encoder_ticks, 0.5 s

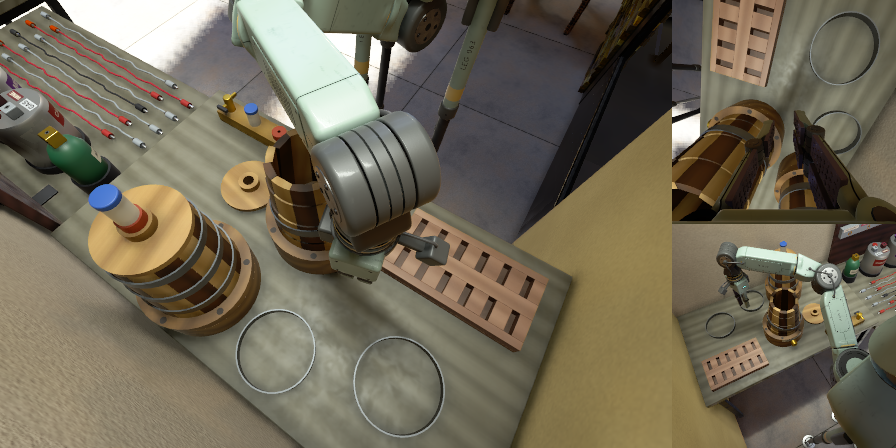R joints 30 116 -88 76 -61 103 -47, 756 110 222, -11 -2 -99, 99 10 -11, 24. Torso joints 608. Base. Camera 914 148 652, -41 -19 -89, -41 91 -1
2386,3366,1043,2915,1354,3215,1517,24,608,0,0,2048

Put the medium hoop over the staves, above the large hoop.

2305,3323,921,2835,1320,3073,2048,24,609,0,0,2048
